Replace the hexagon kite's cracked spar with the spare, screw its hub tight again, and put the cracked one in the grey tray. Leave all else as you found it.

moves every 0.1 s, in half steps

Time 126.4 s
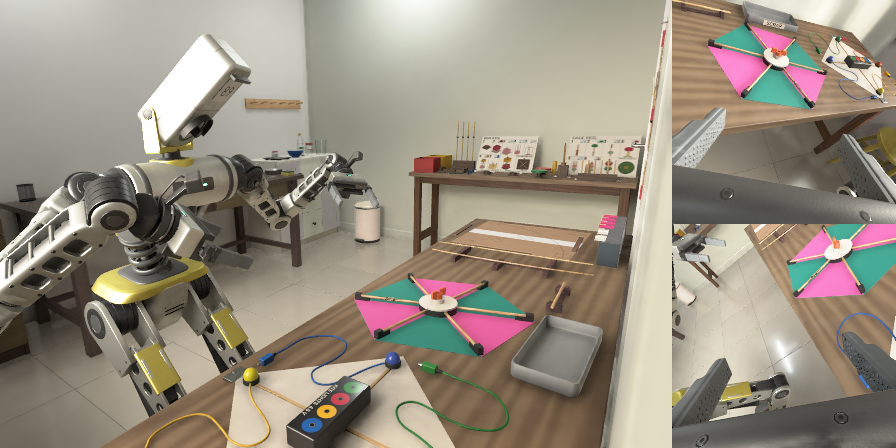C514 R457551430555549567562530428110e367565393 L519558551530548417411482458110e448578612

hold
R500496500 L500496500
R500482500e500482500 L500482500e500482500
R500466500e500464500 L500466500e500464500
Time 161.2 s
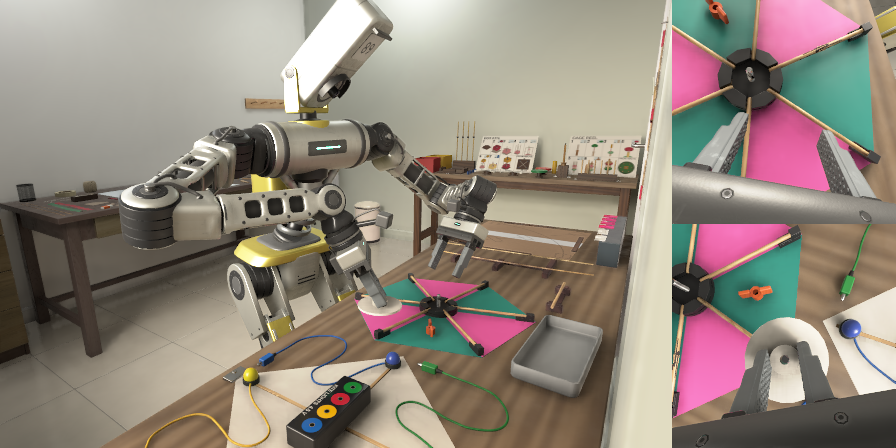C514 R524583437547588497493500400027e434531406 L564588488453584472452502588069e584560574

R500500500 L444490489501536497500
L444492489501536497500
L445494491503538496493
L445500491502538495500
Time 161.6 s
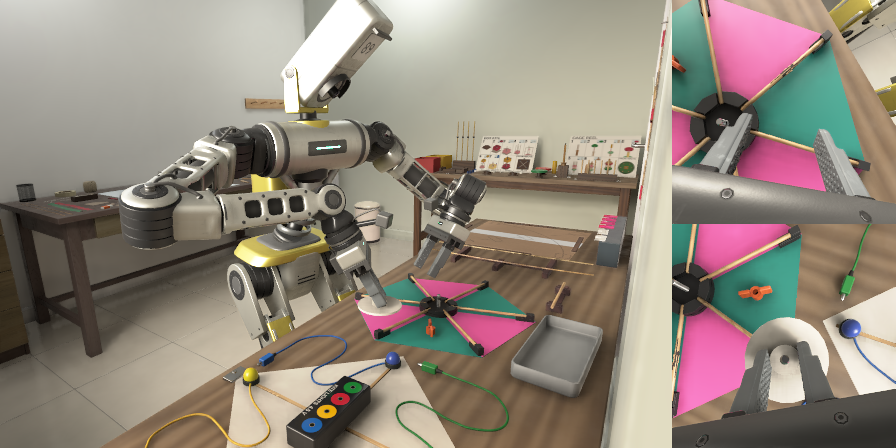C514 R524583437547588497493500400027e434531406 L552586486450586487478502598062e585563563

L447506490500538496489
L447512490501538497500e500506445
L447516490501538497489e508494446
L446520488501536497500e507492444
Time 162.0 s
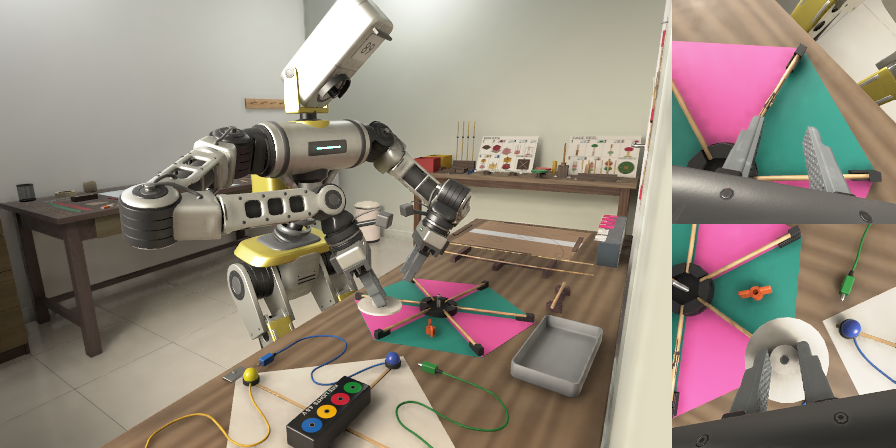C514 R524583437547588497493500400027e434531406 L542589484450587500503502600040e585564551

L449520489501536497490e505490441
Re501494497 L451520490501534497500e497494443
L457518491501532497496e494496446
L468514495501524497500e492498459
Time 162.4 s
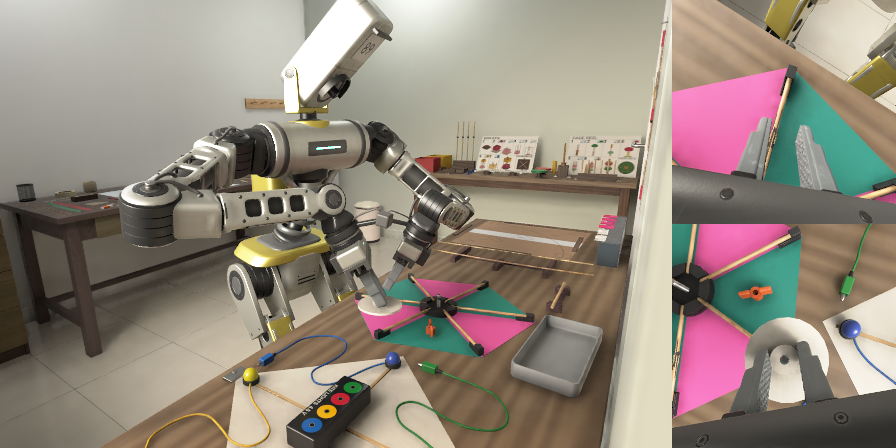C514 R524583437547588497493500400027e434530406 L530594482455588514531500595026e585562538

L479508495501516497500
L490504498
L496502500
hold
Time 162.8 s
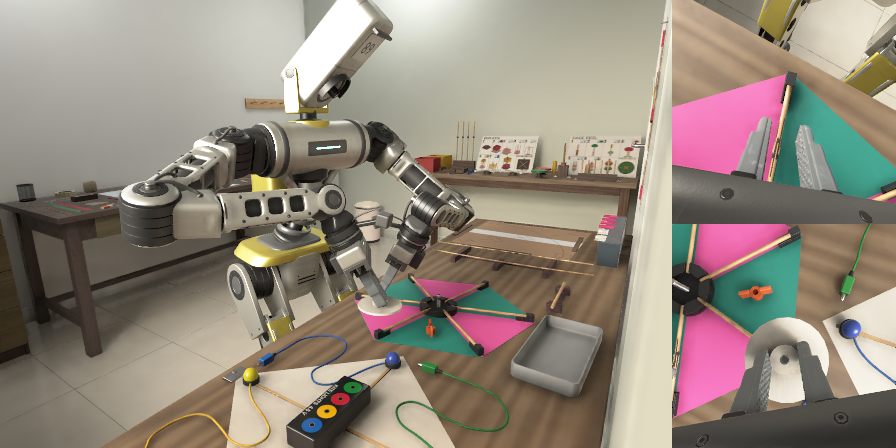C514 R524583437547588497493500400027e434530406 L528594481456588517535500594026e584563535

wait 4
R498498501
hold
hold
hold
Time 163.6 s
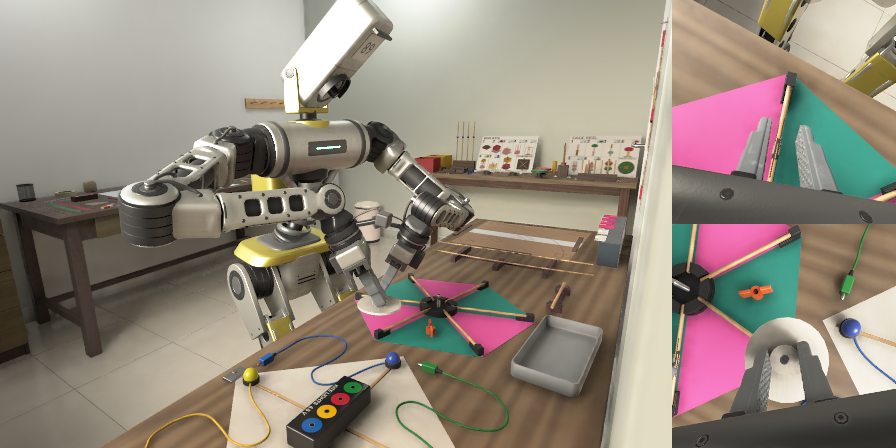C514 R524582437547588497493500400027e434530406 L528594481456588517535500594026e584563535

L501508497
L501516497500502500500
L499522498
L501524497
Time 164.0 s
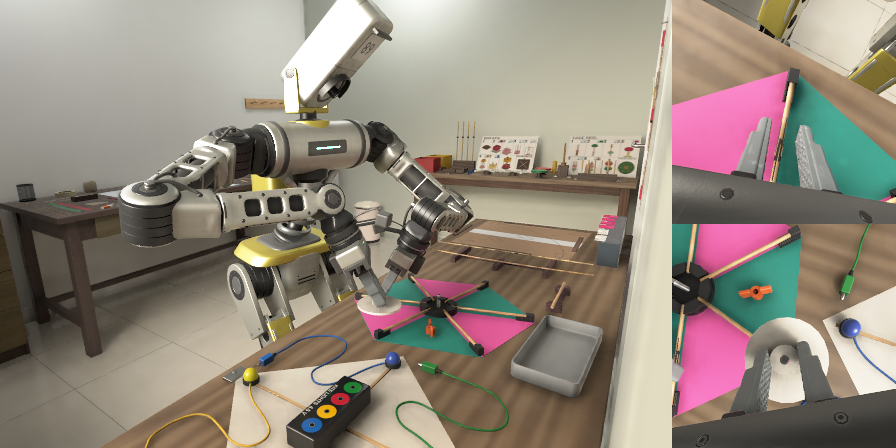C514 R524582437547588497493500400027e434530406 L528598481456588517536500593026e583563535

L502522499
L500516500
L500510500
hold
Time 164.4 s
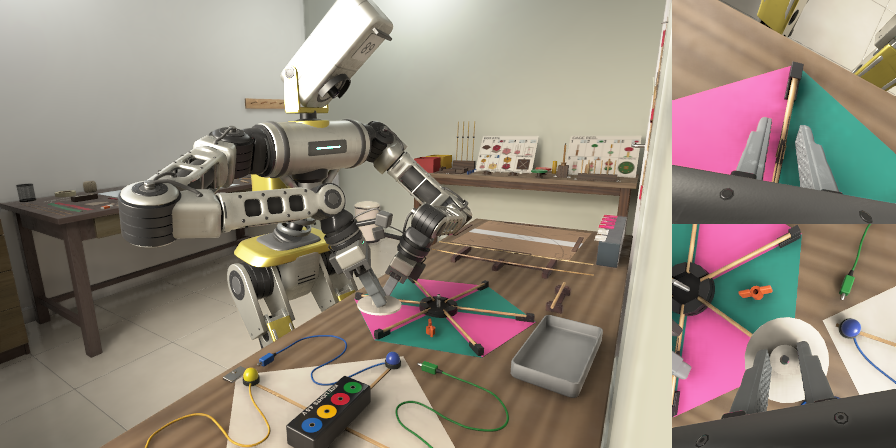C514 R524582437547588497493500400027e434530406 L528601481456588517536500593026e583564536

hold
L500500500500500500474
hold
hold
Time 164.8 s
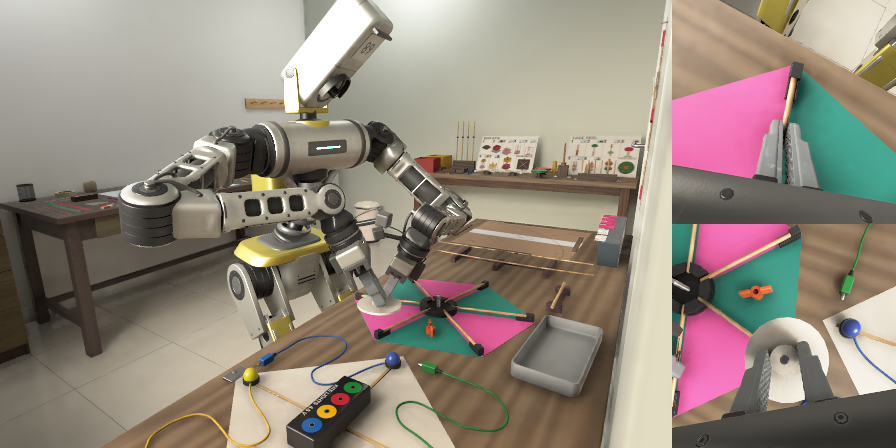C514 R524582437547588497493500400027e434530406 L528601481456588517536500593005e583564536

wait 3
L502500499
L505500497
L512498496
L515498494
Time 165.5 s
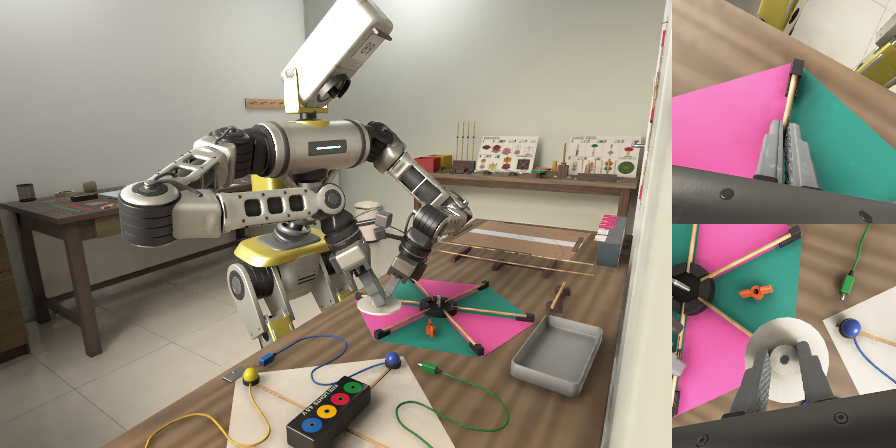C514 R524582437547588497493500400027e434530406 L529601480456588517536500593005e583564536

L517500493
L515500494
L510500497
hold
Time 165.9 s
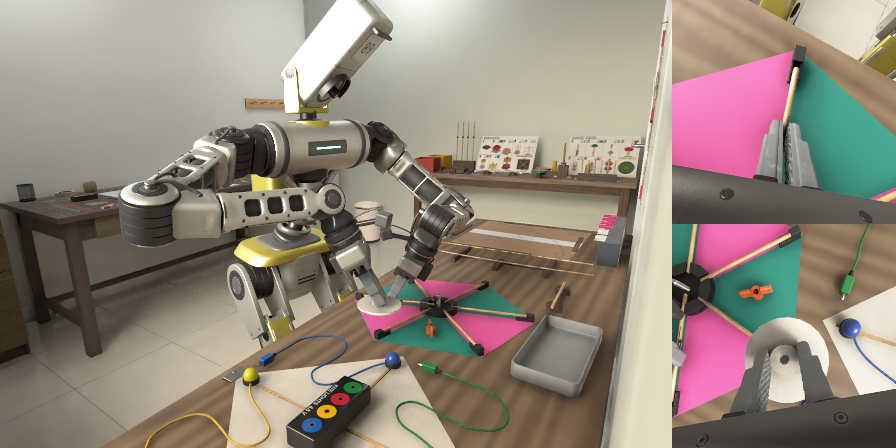C514 R524582437547588497493500400027e434530406 L532601479456588517536500593005e584563536

hold
hold
L500488500
L498474501
L496456500
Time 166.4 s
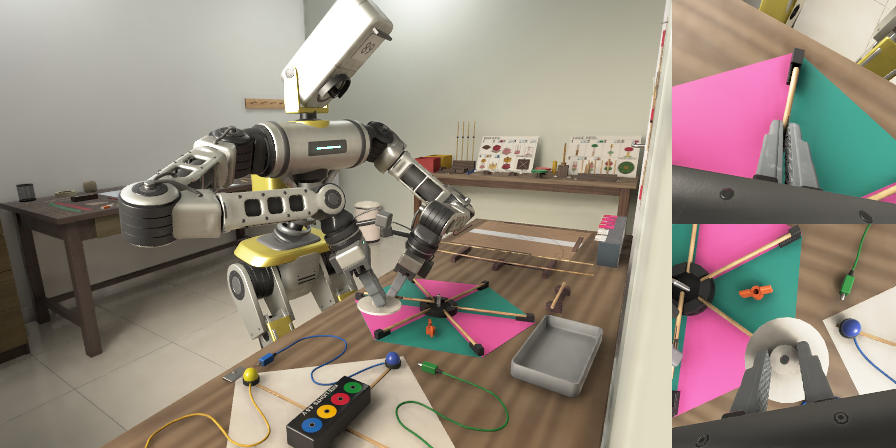C514 R524582437547588497493500400027e434530406 L532598479456588517536500593005e584562535

L497444499500498500500e521470484
L507436487498492501500e527460483
L523438472497482499500e521466484
L544462451497472499500
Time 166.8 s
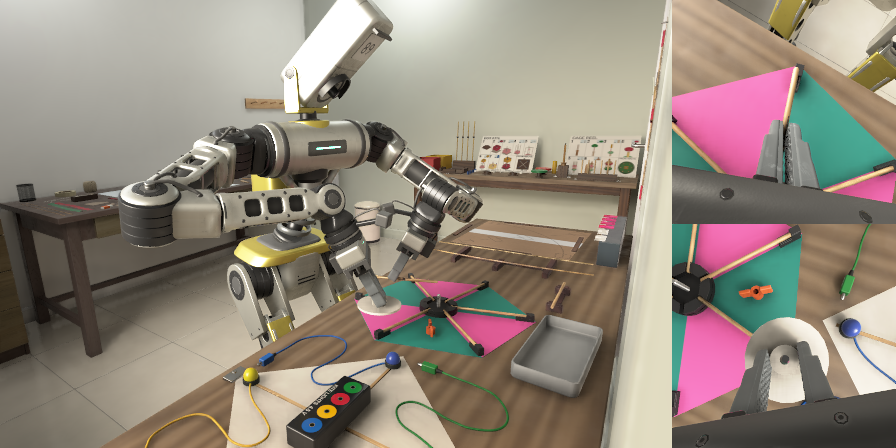C514 R524582437547588497493500400027e434530406 L534585476456589513530501595005e589555532

L559490437496464500500
L567504430495462498500
L569504429494462497500
L569504429494462497500
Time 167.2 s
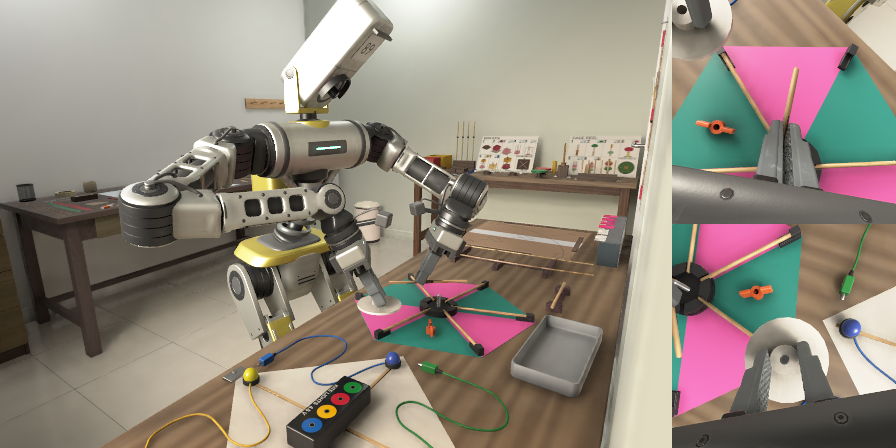C514 R524582437547588497493500400027e434530406 L548584462455589498503504600005e590553531

L568504432493460499500
L568504432493460499500
L570504431494462497500
L572504430494462497500
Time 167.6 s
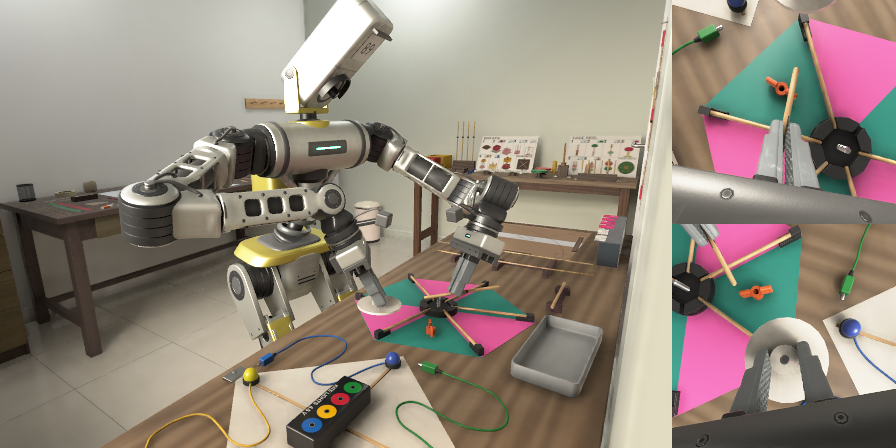C514 R524582437547588497493500400027e434530406 L563585447459589481474508596005e590551528

L570504431495462498500
L570502431495462498500
L570502431494462497500
L571502433494460497500
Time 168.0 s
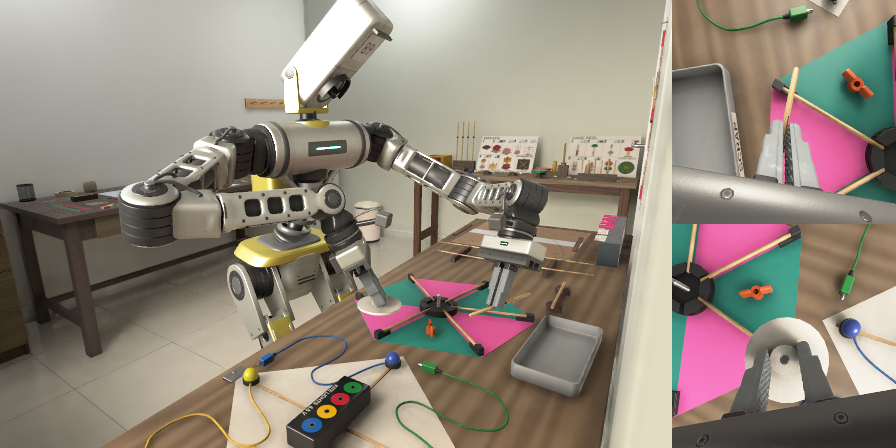C514 R524582437547588497493500400027e434530406 L576586434465589469452511587005e589548521

L569504434494462497500
L563504439494466497500
L554502449495470498500
L541502462495478498500
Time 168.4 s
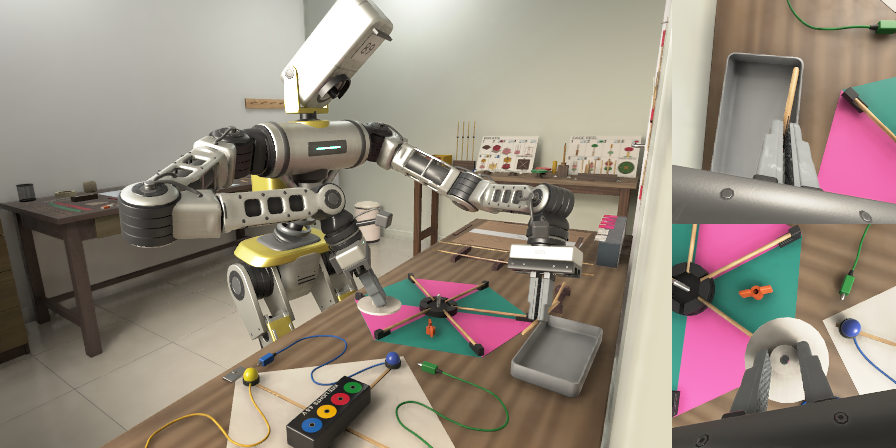C514 R524582437547588497493500400027e434530406 L591586420478587457429516569005e587544513

L525502475497486499500
L512502489
L503500496499498498500
hold
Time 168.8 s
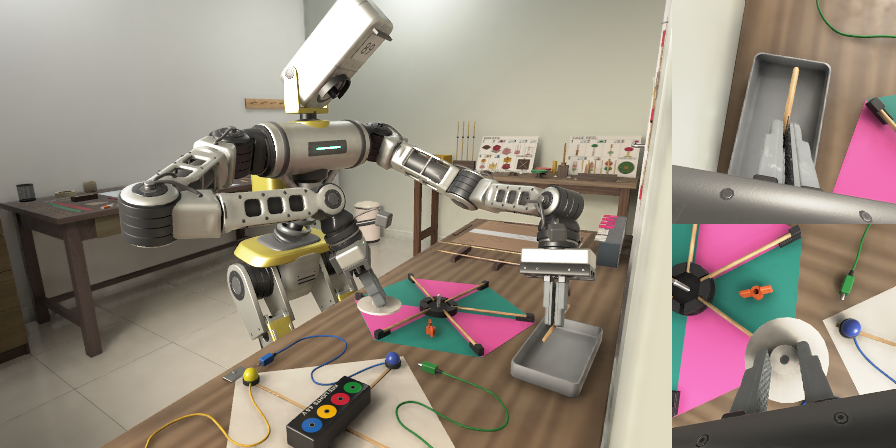C514 R524582437547588497493500400027e434530406 L595587416481587454425517564005e586543511

hold
L498510501
L498522501
L496538502e487520498
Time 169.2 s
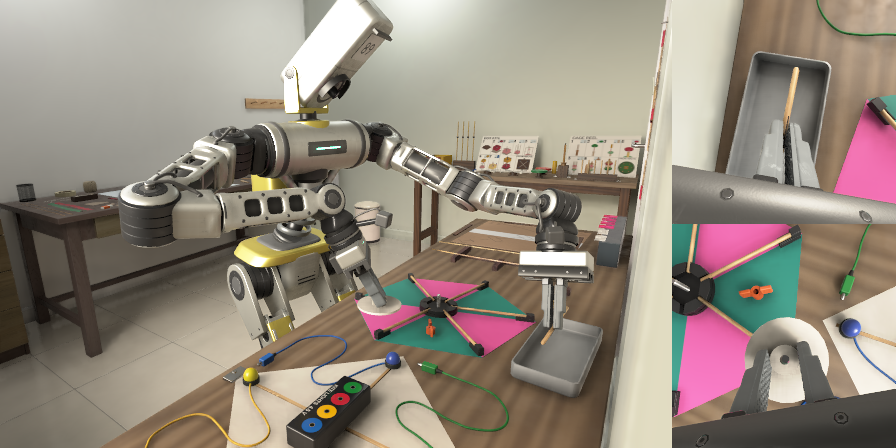C514 R524582437547588497493500400027e434530406 L595589416482587454425518564005e585544511

L496546502501498502500
L498546501
L501540502
L500528500
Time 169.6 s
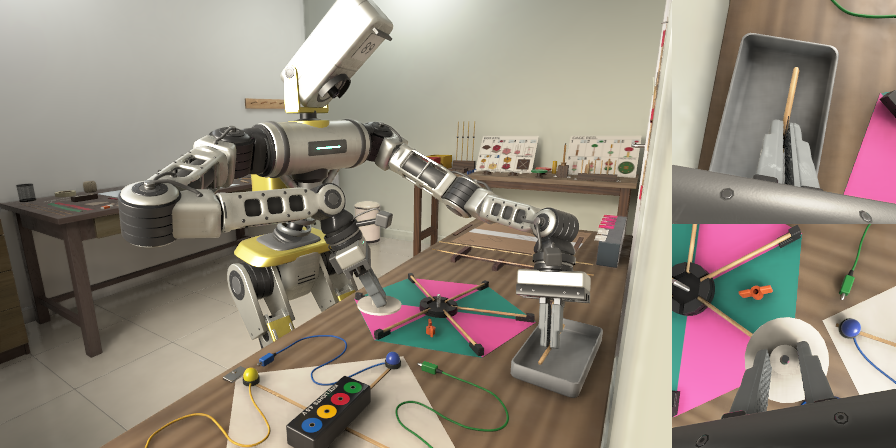C514 R524582437547588497493500400027e434530406 L594597417481587454424517563005e582548510

L500518500499500498511
L500510500
hold
hold
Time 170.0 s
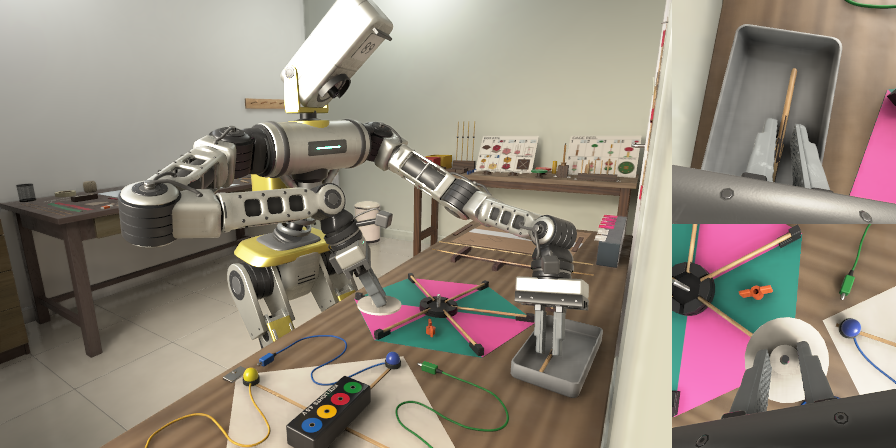C514 R524582437547588497493500400027e434530406 L594601417482587454424518563016e582549510

hold
hold
L500486500
L501468502
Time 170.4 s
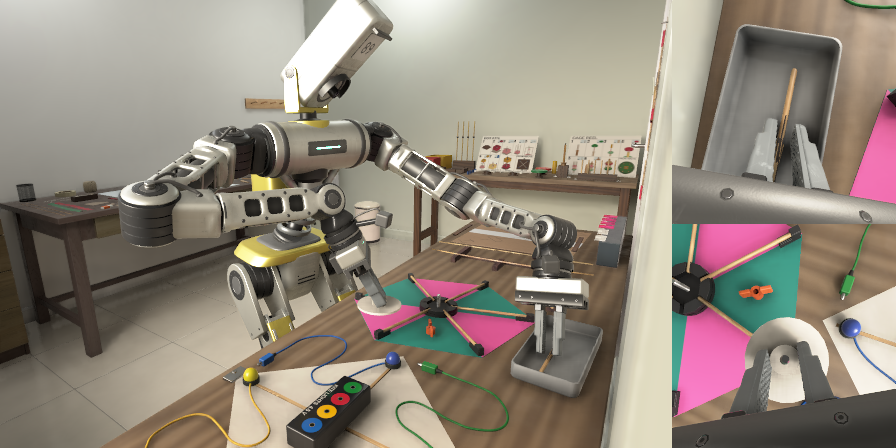C514 R524582437547588497493500400027e434530406 L594600417482587454424517563016e582548511

L504442507
L509430518500500500503
L526448549499498498500
L540480580499498498500
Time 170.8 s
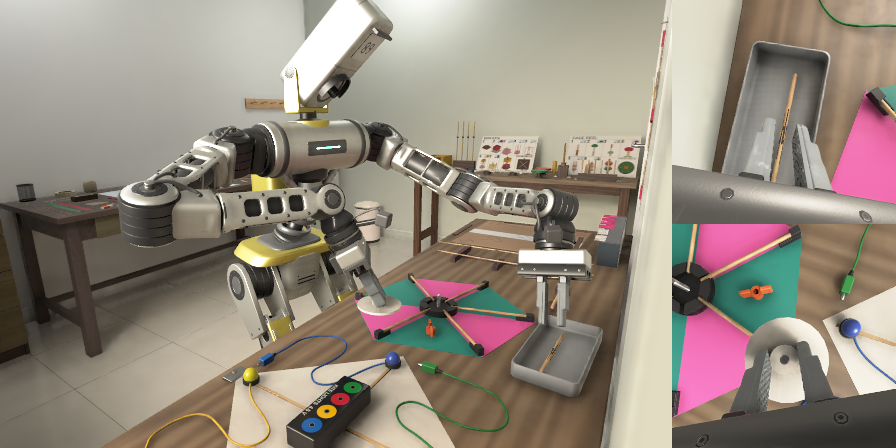C514 R523582437547588497493500400027e434530406 L597587421483587453424519562019e588546517

L547500597499498498500
L548504599496498497504
R500500500 L550504598496496497500e520514598
L551506600498496496500
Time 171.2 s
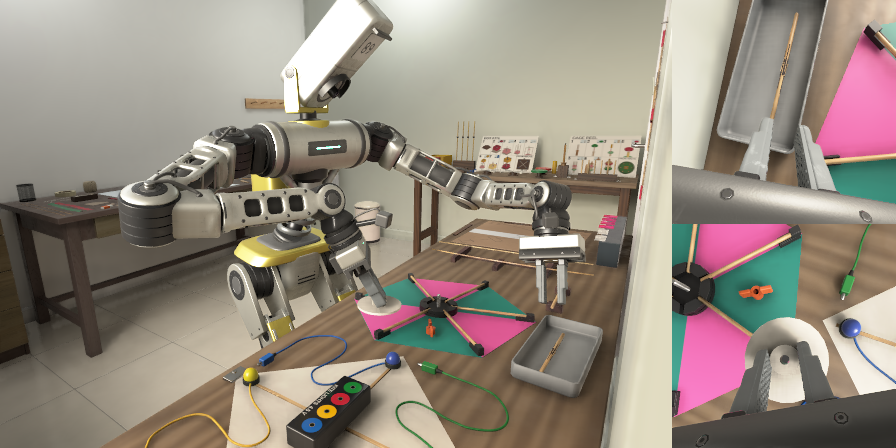C514 R524583437547588497493500400027e434530406 L608588443486586451423522560023e594549538

L550506598498496496500
L549506596498498496503
L545504589499498498500
L540504579497498499500
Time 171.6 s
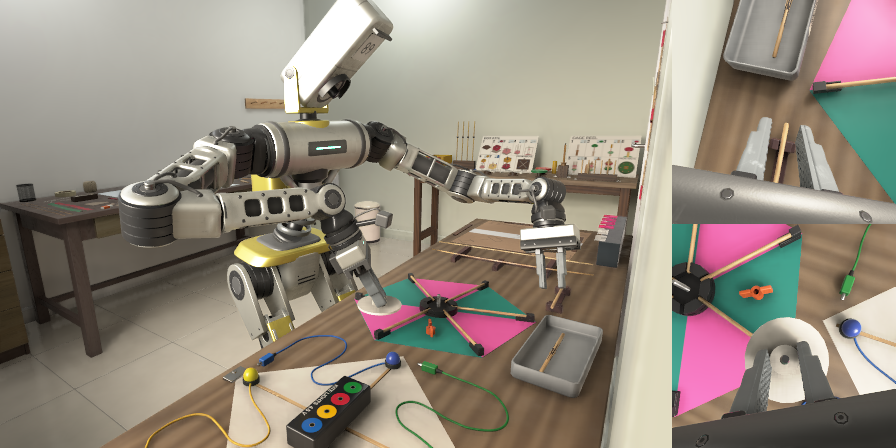C514 R524582437547588497493500400027e434530406 L618589463489586450422524558026e596547557

L529504559499498498500
L518502538499498498500
L509500518
hold
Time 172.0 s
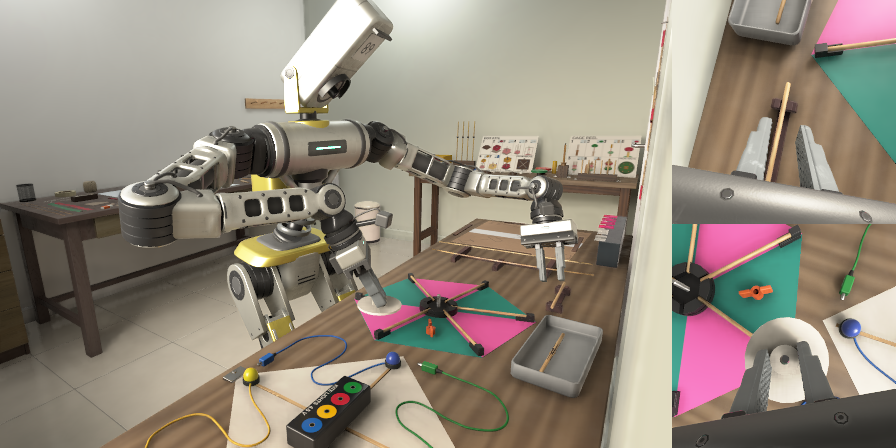C514 R524582437547588497493500400027e434530406 L623589472491585449422526557026e596545566

hold
L500500500
L500502500
L504514500
L510526497
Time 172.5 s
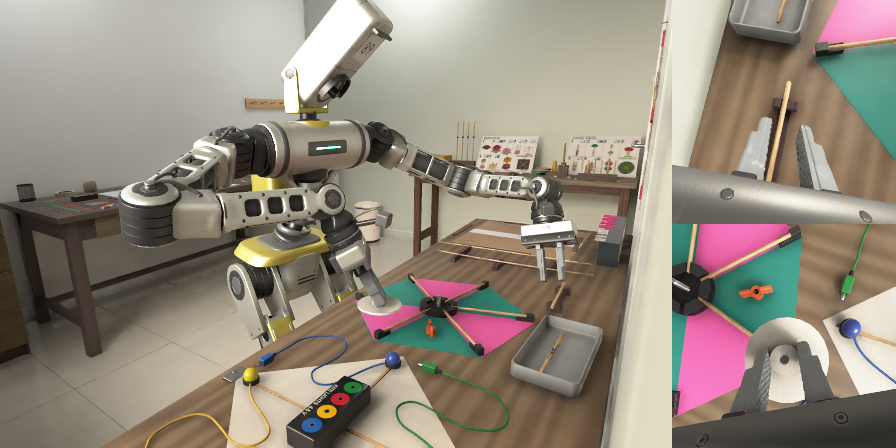C514 R524582437547588497493500400027e434530406 L623590472491585449422526557026e596546565

L511536494500502500500
L511538494
L509532495
L505524497
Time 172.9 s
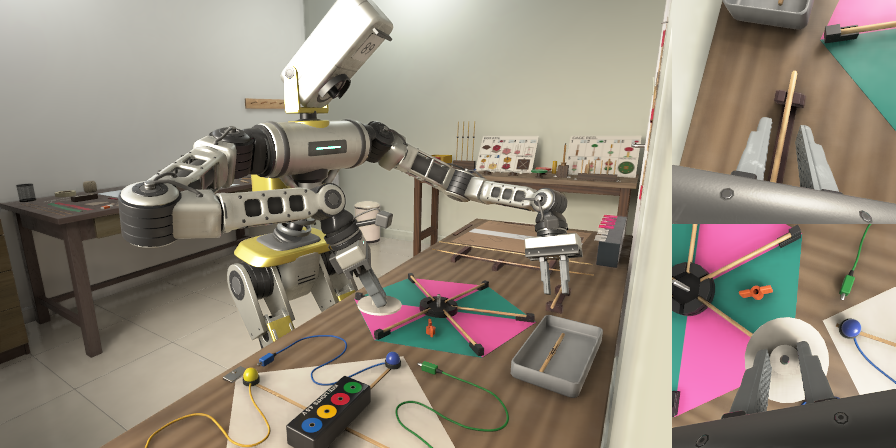C514 R524582437547588497493500400027e434530406 L625597472490585449422526557026e595548562

L502514499
hold
hold
L500500500500500500475
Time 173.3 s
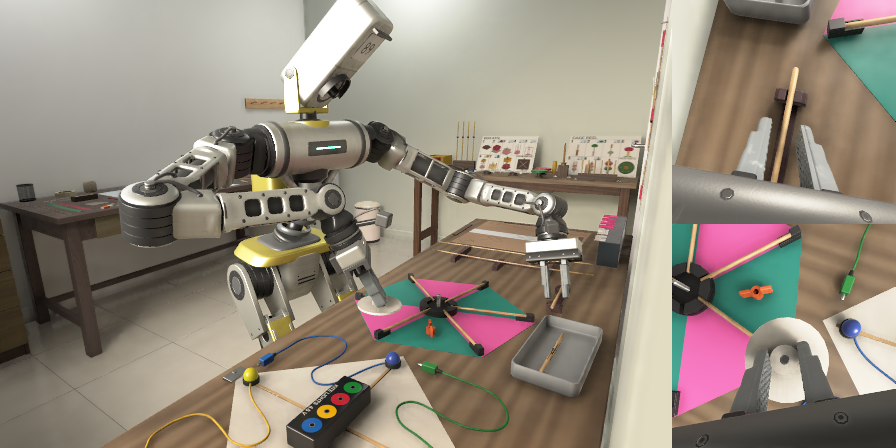C514 R524582437547588497493500400027e434530406 L626599471490585449422526557026e595549562

hold
hold
hold
hold
hold
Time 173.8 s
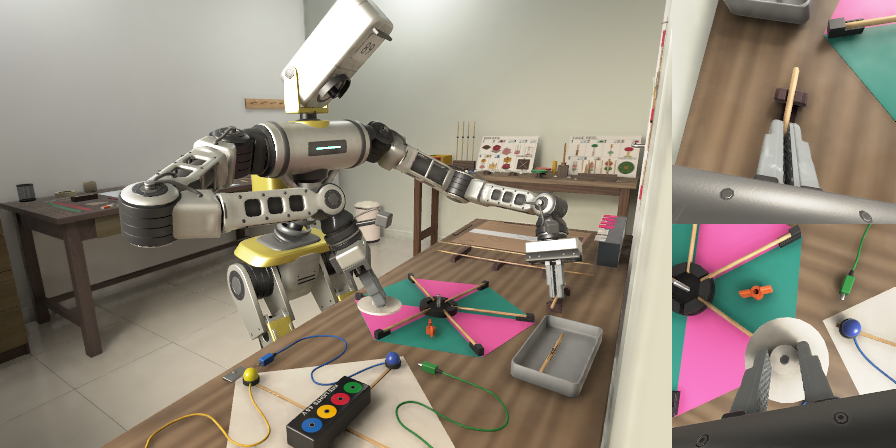C514 R524582437547588497493500400027e434530406 L626599471490585449422526557004e595549562

L500486500
L500470500
R500500500 L494448501500502500500
L482436500503506501500
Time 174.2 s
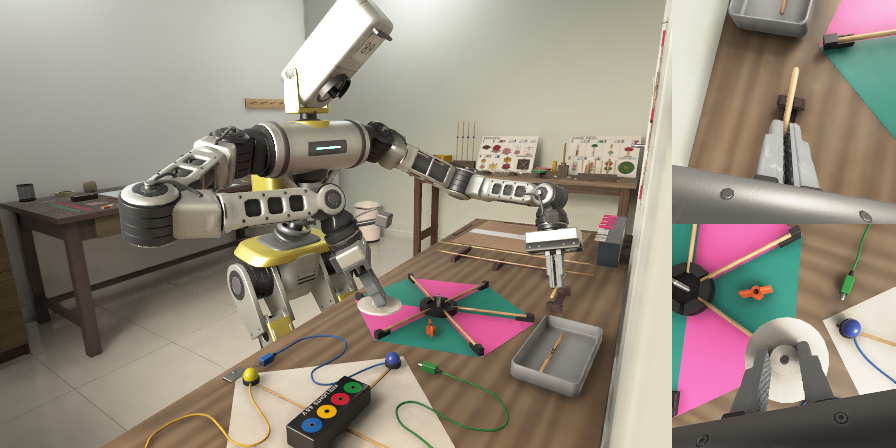C514 R524583437547588497493500400027e434530406 L625593471490585449422526558004e596547563

L451454501505520502500
L420484504505532502500
L404502506506536503500
L400504508508538502500
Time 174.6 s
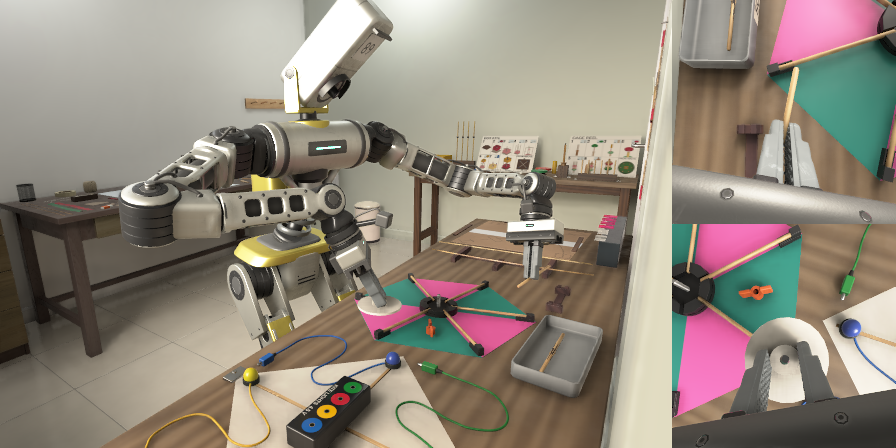C514 R524583437547588497493500400027e434530406 L608588472478587457437522575004e596545564

L400504508508538502500
L402506507509538504500
L402506507509538504500
L404504508508538502500
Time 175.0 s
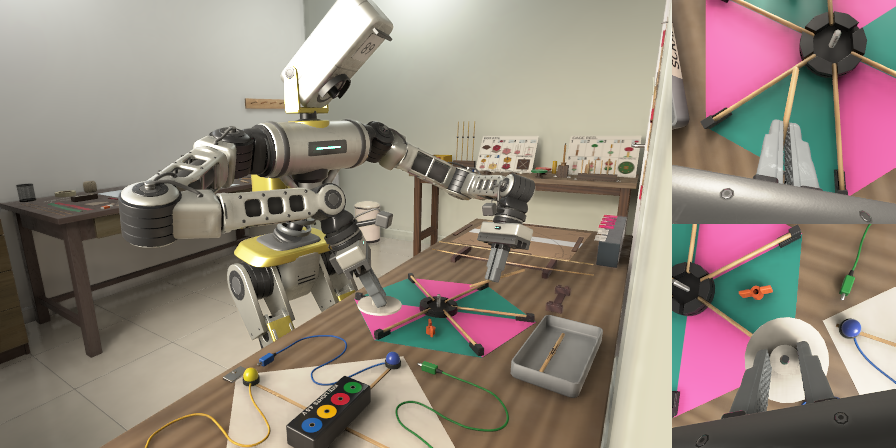C514 R524583437547588497493500400027e434530406 L586589474466589470461515591004e596547562

L404502508506538503500
L404504508506538503500
L403504509508538502500
L405504510508538502500
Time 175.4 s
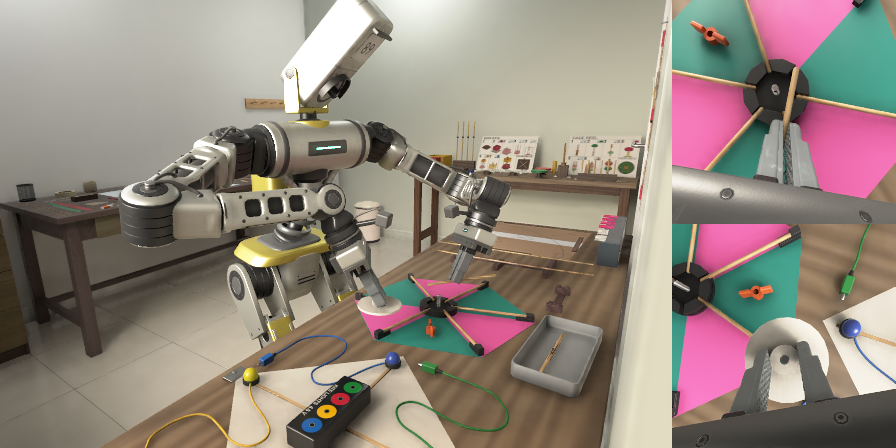C514 R524583437547588497493500400027e434530406 L568589476459590484485511598004e595550556

L405504510509538504500
L405504510509538504500
L405504510508538502500
L410504509508536502500
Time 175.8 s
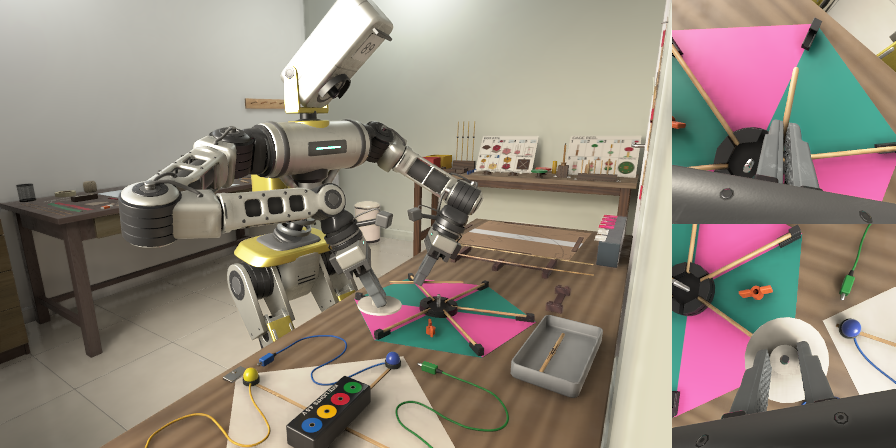C514 R524583437547588497493500400027e434530406 L545591478455589504516504599004e592554545

L419502509506532503500
L431502507505528502500
L450502504504520500500
L467502502503512501500e482512475
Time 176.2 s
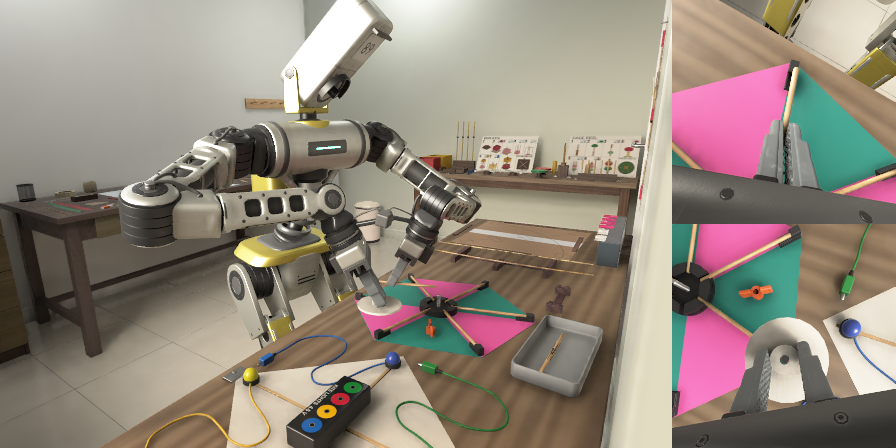C514 R524583437547588497493500400027e434530406 L533591479456589515533500594004e588557534

L485500501501506502500
hold
hold
L502510499
L504522498
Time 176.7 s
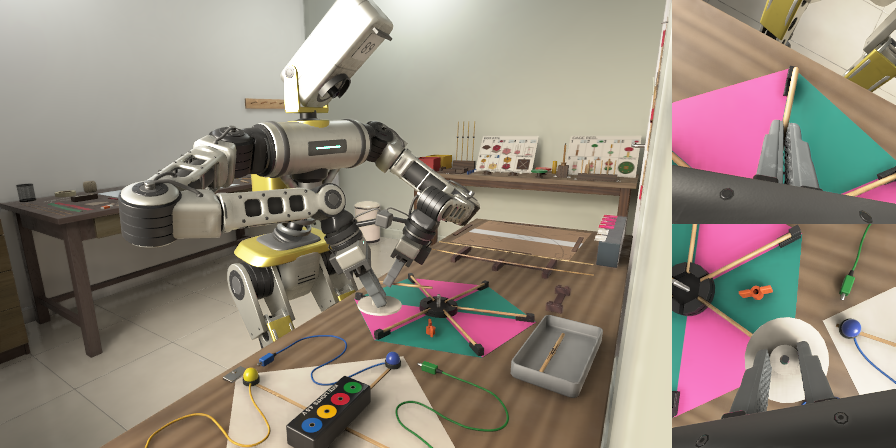C514 R524583437547588497493500400027e434530406 L531592479456588517536500593004e587558533

L504532500
L504534500
L504530498
L502522499
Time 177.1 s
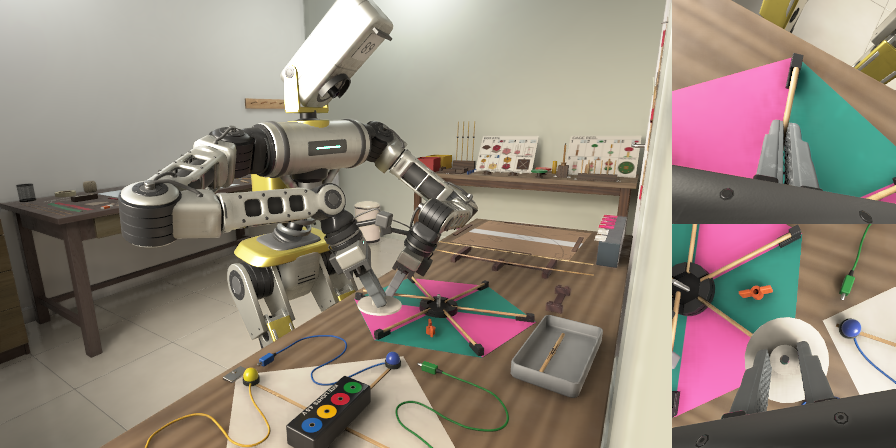C514 R524583437547588497493500400027e434530406 L532598479456588517536500593004e586560535

L502518499499500498500
L500516500
hold
L500502500
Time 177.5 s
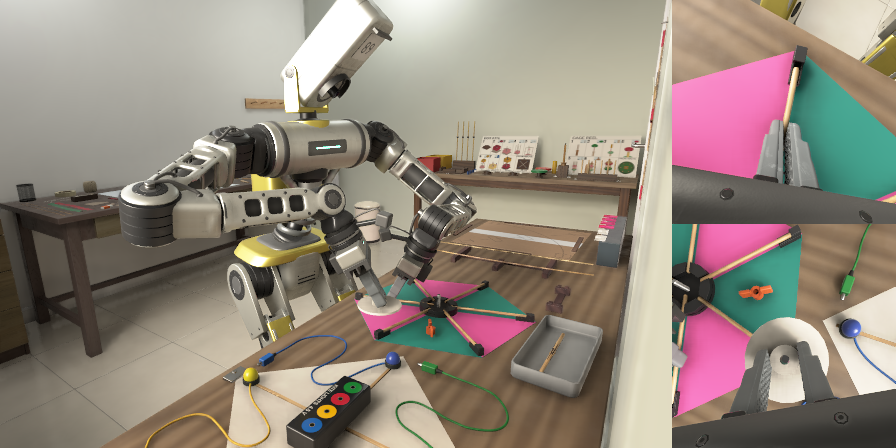C514 R524583437547588497493500400027e434530406 L532601479456588517536500593004e585561535

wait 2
L498500501
L495500503
L488500504
L485500506
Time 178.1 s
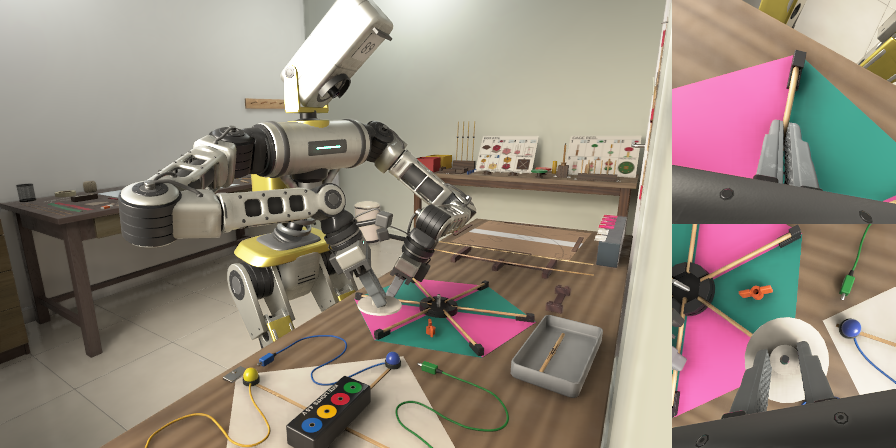C514 R524583437547588497493500400027e434530406 L530601480457589517536500593004e585561535

L483500507
L485500506
L490500503
hold
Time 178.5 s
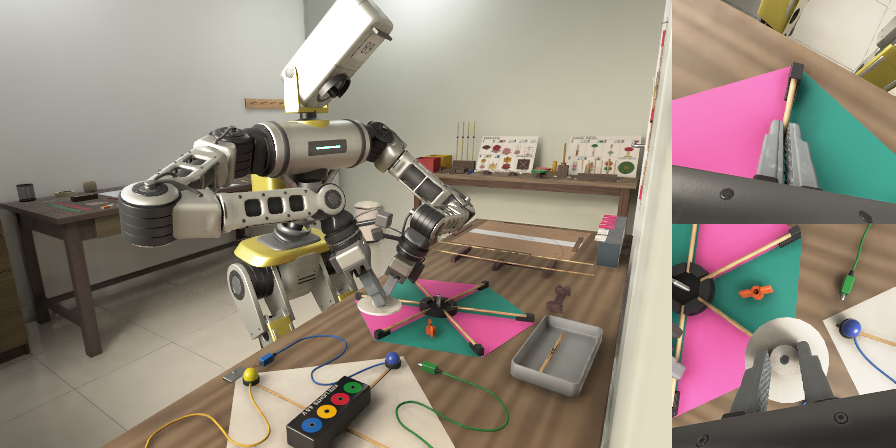C514 R524583437547588497493500400027e434530406 L528601481457589516535500593004e584562535

hold
L500500500500500500520
hold
hold
hold
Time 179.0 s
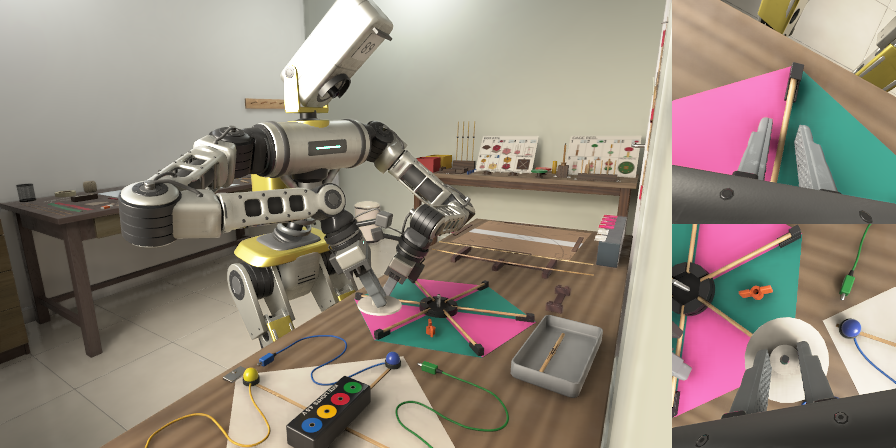C514 R524583437547588497493500400027e434530406 L528601481457589516535500593024e584562535

L500496500
L500486500
L502472499
L510458502501494502500
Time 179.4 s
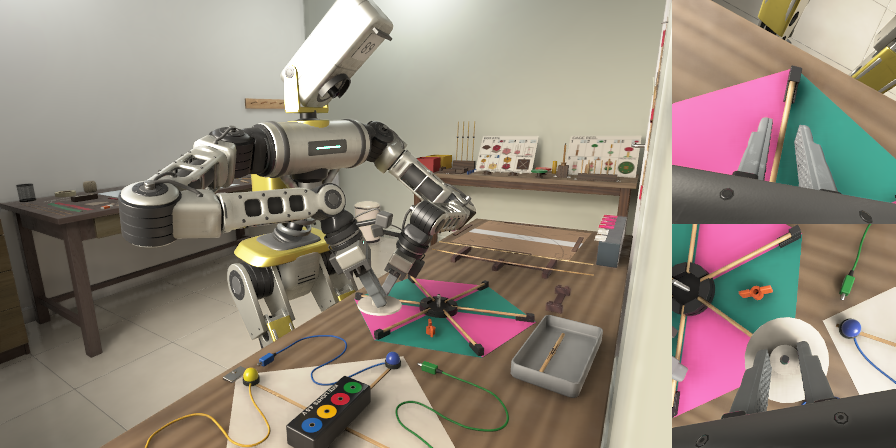C514 R524583437547588497493500400027e434530406 L528598481457589516536500593024e585561535

L521450505501486502500
L535460506499474503500
L548474509497466504500
L553482510498462505500
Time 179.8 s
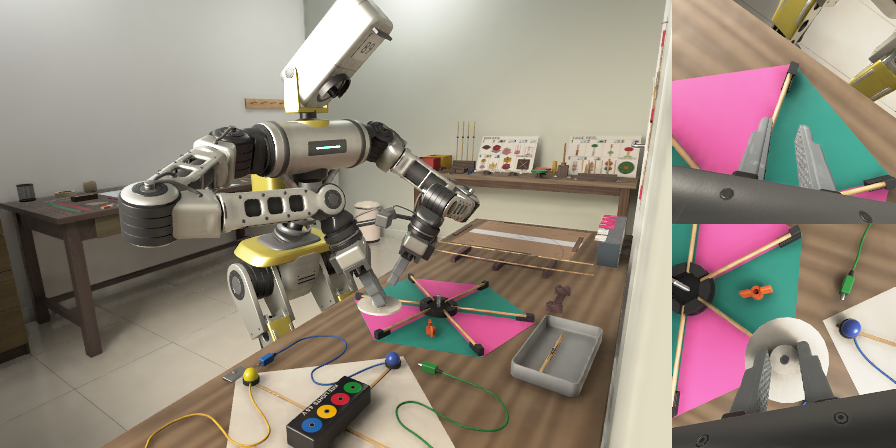C514 R524583437547588497493500400027e434530406 L535590482453588508519501598024e590557542

L556484511500460504500
L556486511500462504500
L555488509497462504505
L555494509497462504500
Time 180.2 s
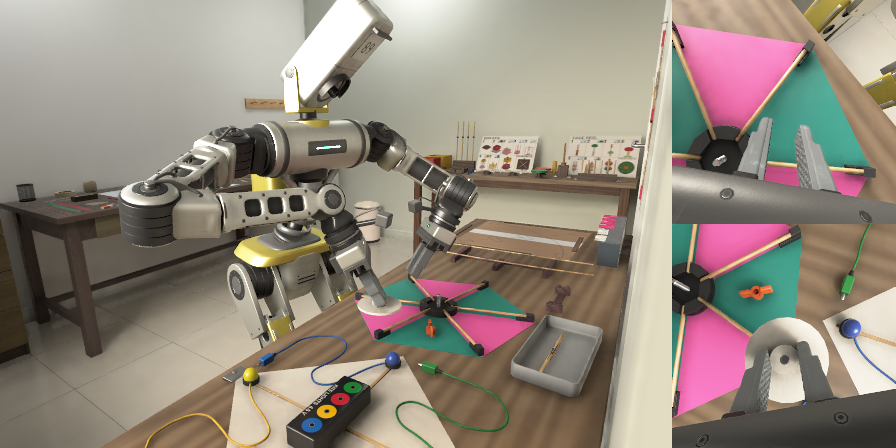C514 R524583437547588497493500400027e434530406 L545587484450586495493502600024e593553557

R501500502 L556500511499462503509
R508500507 L558506510500462504500
R517502516 L558510510498462505507
R533502528 L558512510497462504500
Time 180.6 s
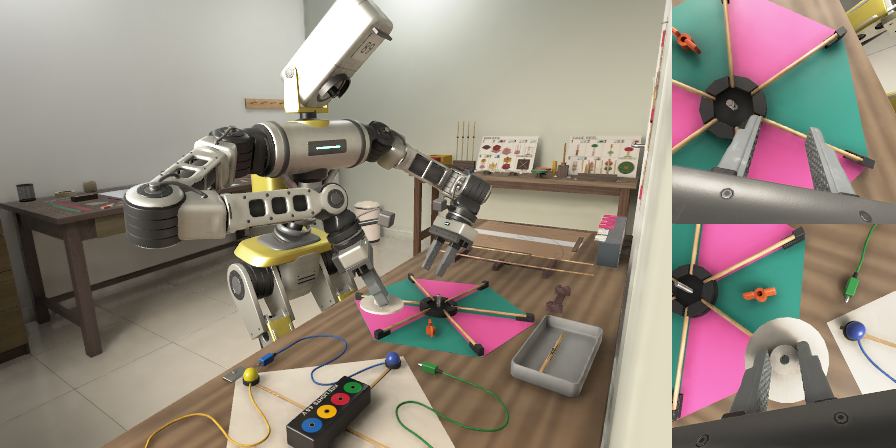C514 R525583439547588497493500400027e437531406 L559587486451584478462502592045e593548570

R547502541 L558512510499460503508
R559504552 L558514510500460504500
R569506561e603520511 L558514512498462505508
R572504564 L560514511497462504500
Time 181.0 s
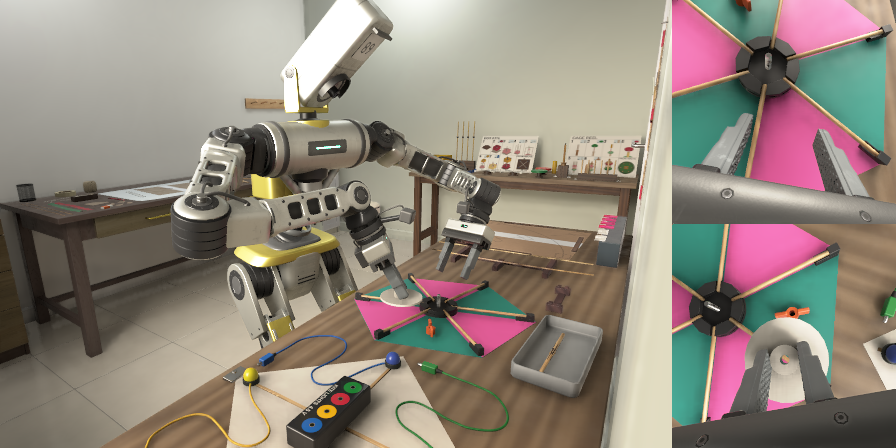C514 R538584450547588497493500400027e455536407 L572590489457583463437501577061e592542581

R574502563 L560514511499462503508
R572504564 L558514510499462503500
R569506561 L556516511499464503500
R558506553 L540530508499474503500
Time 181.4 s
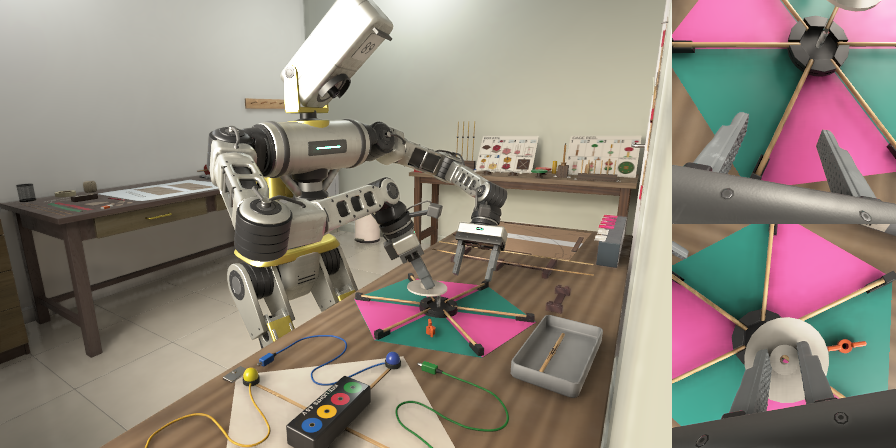C514 R553585463547588497493500400027e476540414 L584593491467581452418500557069e591537588

R547508541 L521544505498486501500
R527514524 L505544502
R509518509 L503534501
R501512502 L500526500
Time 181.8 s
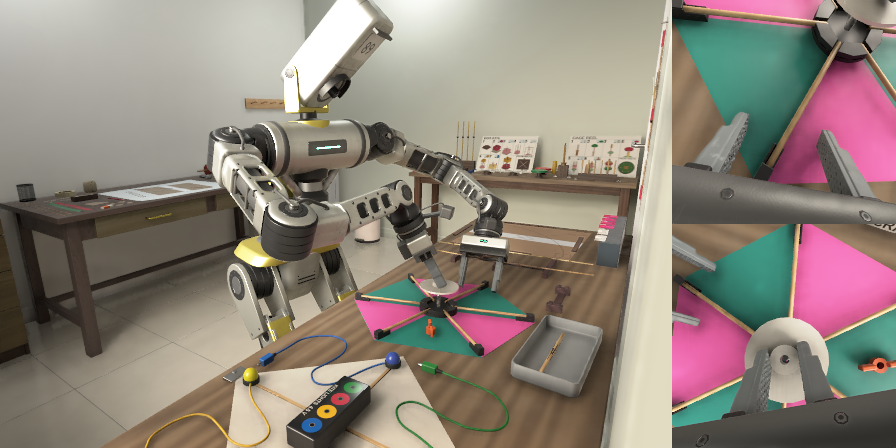C514 R560588469547588497493500400027e483542419 L587602492470581450414500552069e590539588

L499522498
hold
hold
hold
hold
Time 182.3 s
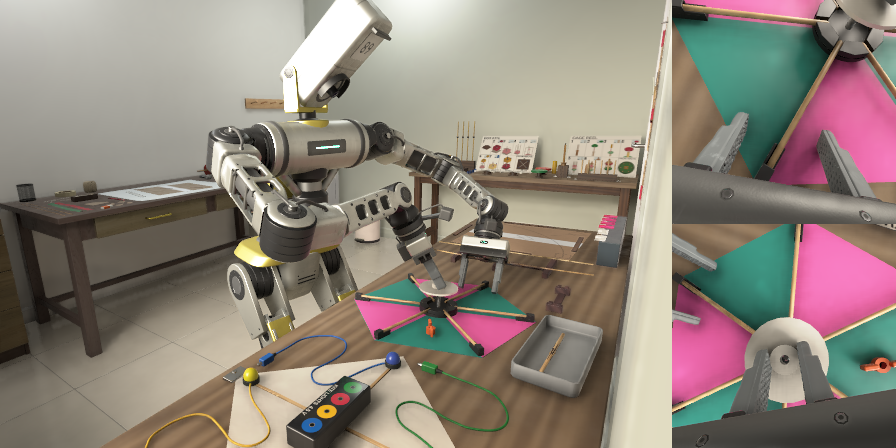C514 R559588469547588497493500400027e483542419 L587602491469580449414500552069e589540588

R503500496
hold
R504500498
hold
hold
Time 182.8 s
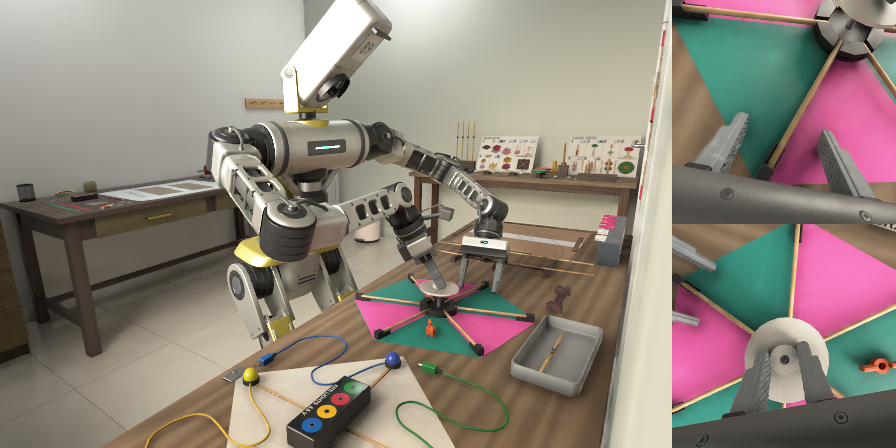C514 R560588469547588497493500400027e483542419 L587602491469580449414500552069e589540588

hold
R502504499
R503508501 L498524501
R503510501
R503510501
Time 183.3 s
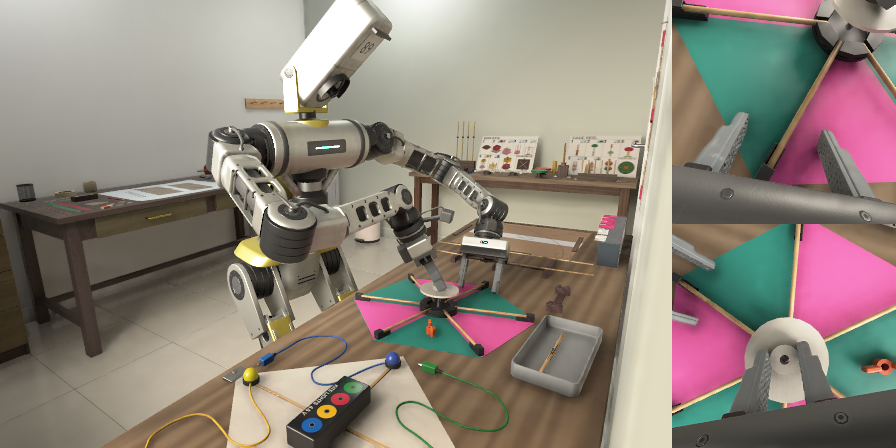C514 R560589469547588497493500400027e483543419 L587602491469580449414500552069e589540588

R503512501
R503512501
R502512499
R502512499
